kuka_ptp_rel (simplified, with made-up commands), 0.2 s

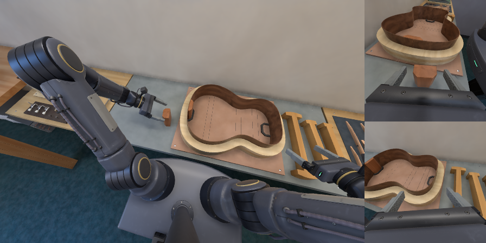R joints 62 -6 -13 126 56 64 47, 289 -415 1051, 77 28 -58, 34 -94 0, 110. L joints 18 27 -15 114 47 63 35, 395 206 962, 14 -81 -57, -99 -17 0, 96. Torso joints 537. Base. Head 13 60. Camera 36 15 1534, 49 12 -87, 23 -97 0

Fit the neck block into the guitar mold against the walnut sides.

L: PTP_REL {A1 0.12, A2 2.87, A3 0.77, A4 0.33, A5 1.67, A6 -2.64, A7 -2.15}
